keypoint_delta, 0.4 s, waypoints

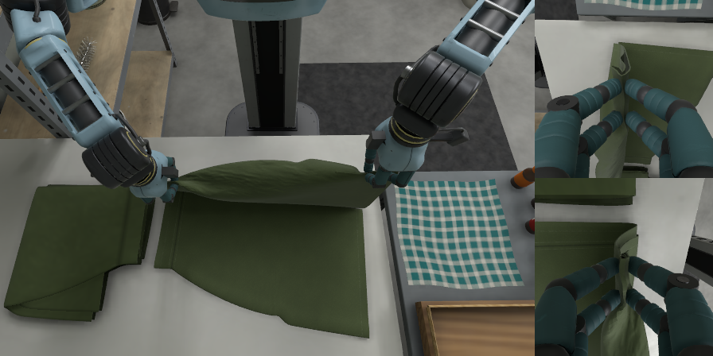R -214 643 279, 0 97 25, -1 -25 97, 2, tips 18 -10 130, 19 8 132, -19 8 132, -19 -9 131. L 195 542 255, 0 100 0, 2 0 -100, 0, tips 18 7 132, 19 -9 132, -19 -8 132, -19 9 132. Base. Camera 790, 0 91 41, 100 0 0

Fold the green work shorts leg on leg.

R541500519499498504498500495t500529482i500457464m500459465r500541467 L541500527500499499499499499t501469479i500542465m500542464r500458466 B517475491
